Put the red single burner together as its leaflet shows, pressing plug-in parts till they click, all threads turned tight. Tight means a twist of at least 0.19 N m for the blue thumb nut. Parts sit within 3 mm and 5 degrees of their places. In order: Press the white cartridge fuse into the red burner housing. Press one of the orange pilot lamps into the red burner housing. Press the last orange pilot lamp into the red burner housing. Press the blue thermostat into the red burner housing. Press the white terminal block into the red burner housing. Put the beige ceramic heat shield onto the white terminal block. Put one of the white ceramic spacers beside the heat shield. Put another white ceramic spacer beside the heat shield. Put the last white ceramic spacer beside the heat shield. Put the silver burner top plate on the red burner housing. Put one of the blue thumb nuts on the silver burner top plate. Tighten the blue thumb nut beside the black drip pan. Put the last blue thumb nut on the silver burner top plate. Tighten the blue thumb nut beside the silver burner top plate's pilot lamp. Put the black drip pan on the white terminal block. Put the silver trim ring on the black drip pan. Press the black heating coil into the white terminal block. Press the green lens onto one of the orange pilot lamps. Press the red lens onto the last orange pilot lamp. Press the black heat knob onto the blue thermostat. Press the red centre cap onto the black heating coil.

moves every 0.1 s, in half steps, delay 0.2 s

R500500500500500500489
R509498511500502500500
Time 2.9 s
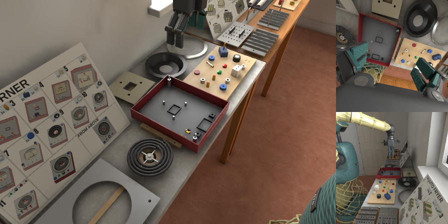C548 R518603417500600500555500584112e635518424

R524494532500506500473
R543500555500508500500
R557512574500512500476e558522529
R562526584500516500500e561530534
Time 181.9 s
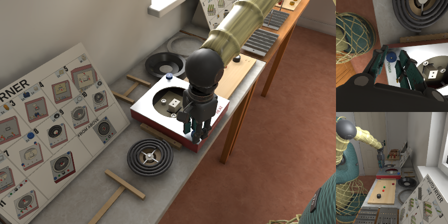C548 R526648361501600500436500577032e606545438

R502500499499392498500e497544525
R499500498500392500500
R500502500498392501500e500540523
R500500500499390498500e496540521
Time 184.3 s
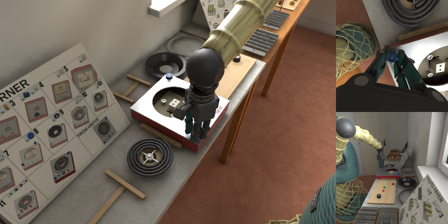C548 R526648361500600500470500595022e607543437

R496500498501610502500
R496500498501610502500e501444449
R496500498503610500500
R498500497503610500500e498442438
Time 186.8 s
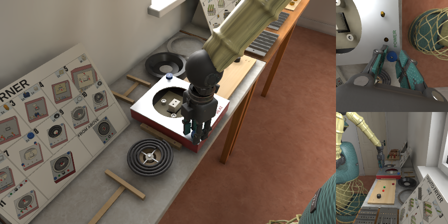C548 R526648361500600501565500424032e605502385

R500500500500390500500
R500500500499390498500e503558586
R500500500499390498500e503562583
R500500500500390500500e502562574
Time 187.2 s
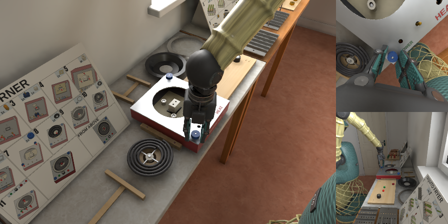C548 R526648361500600500600500497032e606513406

R500500500500390500500
R500500500500390500500e499558561
R500502500499390498500
R500502500499390498500e499558551
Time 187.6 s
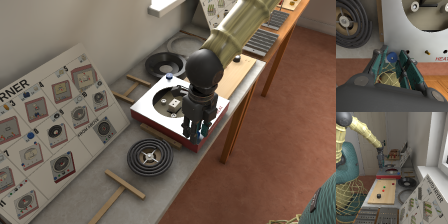C548 R526648361500600500570500571032e607526422

R500500500500390500500
R500500500500388500500e499552541
R500500500500402500483
R500502500500474500500e499514511
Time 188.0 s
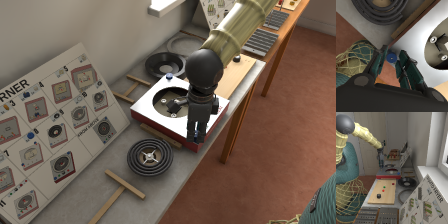C548 R526648361500600500496500600032e607538433

R500500497500550500500
R497498500500588500500e501462472
R499498498500596500500e503458468
R499498498500596500500
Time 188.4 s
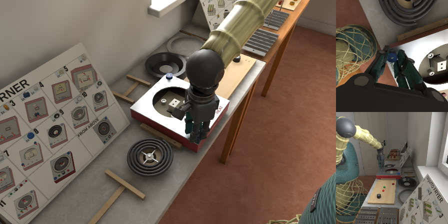C548 R526649361500600500473500596022e606541436

R499498498501596502490e503452458
R499498498503596500500
R499498498502596499500e498452451
R499498498500598500500
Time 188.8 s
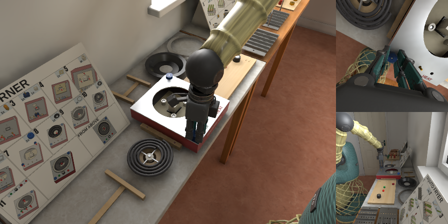C548 R526649361500600500541500591022e607532428

R499498498501592502500e500452447
R499498498501560502500
hold
hold
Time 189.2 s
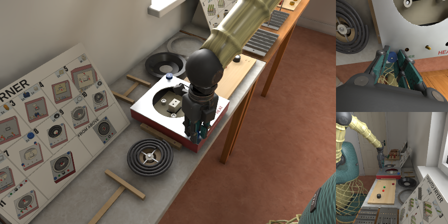C548 R526649361500600500591500541023e607521417

hold
R498498497500504500500
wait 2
R500500500500500500500
hold
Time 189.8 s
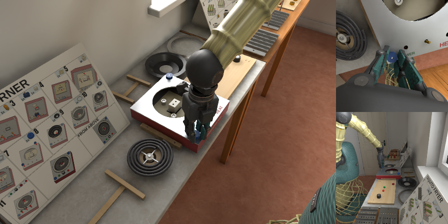C548 R526649361500600500593500537023e607520416

hold
hold
R499500498500500500513
hold
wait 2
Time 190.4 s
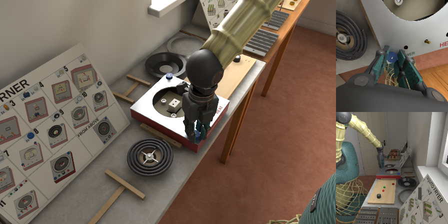C548 R526649361500600500593500537028e607520416

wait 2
R501472504498504501500
R500448513498504504497e545490513
R504442545497502510500e576502537
R507456578494502515496e599520560
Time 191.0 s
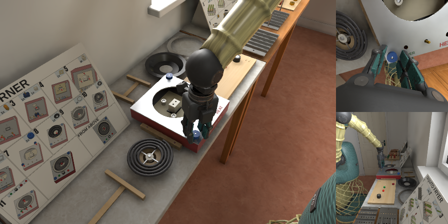C548 R526647362500600500593500536036e608520416

R508474599491502522500e612536573
R508488605491502525500e612548573
R508496605492502526500e610558571
R506498606491502527496e611568569
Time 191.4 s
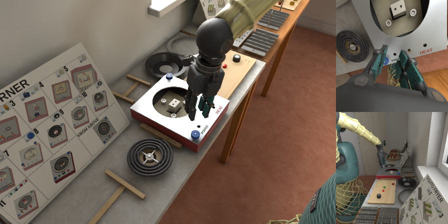C548 R527637376489599496593512534032e628523428

R507500608491502527500e612576563
R507500608492504529500e611586559
R506498606490504530497e611596553
R506498606490504530495e605602545
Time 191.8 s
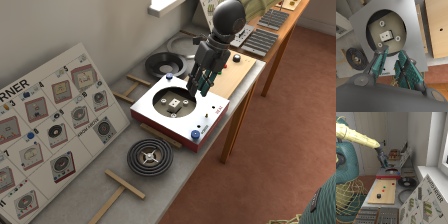C548 R529636399470595488589532531028e652538443

R507500608490504530500e600608539
R507498608492504532500e594610531
R508498605493504530500e584610524
R508498605492502529497
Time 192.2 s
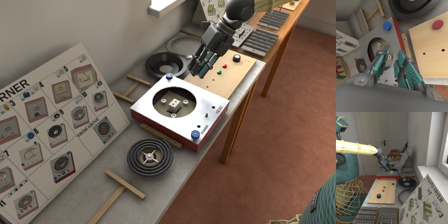C548 R530636422449584483580554526023e675560453

R506502606492502529500
R506506606492504529500
R507520601494504528500
R508540592492504526500
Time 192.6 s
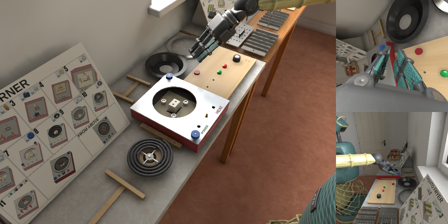C548 R532636446432570478567571521020e691583457

R504560570493502523500
R503572546495502519500
R500560523499502511500
R500542507499502506500
